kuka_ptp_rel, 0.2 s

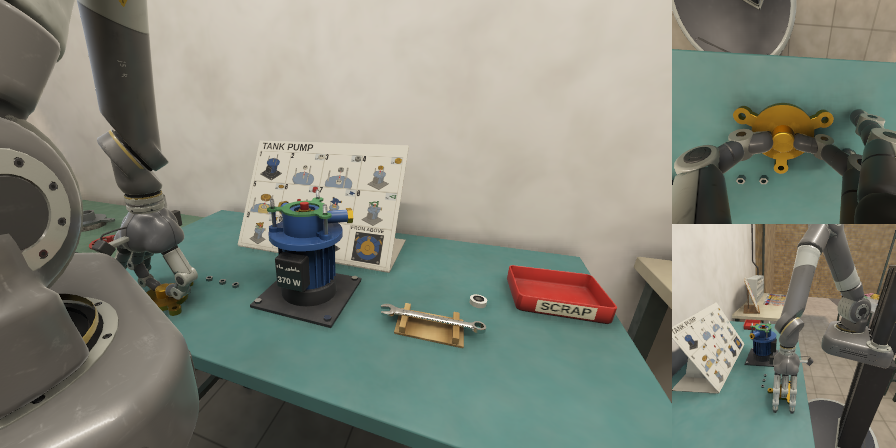R joints -37 29 25 131 -33 26 -36, 256 354 19, -2 4 -100, -37 93 4, 22, tips 0 -25 158, 30 94 176, 0 21 160, -30 95 176. Torso joints 732. Camera 104 -285 371, 66 66 -36, 70 -71 -2

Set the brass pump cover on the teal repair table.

PTP_REL {A1 -0.10, A2 0.14, A3 -0.13, A4 -0.04, A5 -0.07, A6 -0.13, A7 0.10}
GRIP(9.6)
SET_thumb({thumb_x 0.0, thumb_y -12.2, thumb_z 5.9})
SET_middle({middle_x 0.0, middle_y 20.0, middle_z 11.4})
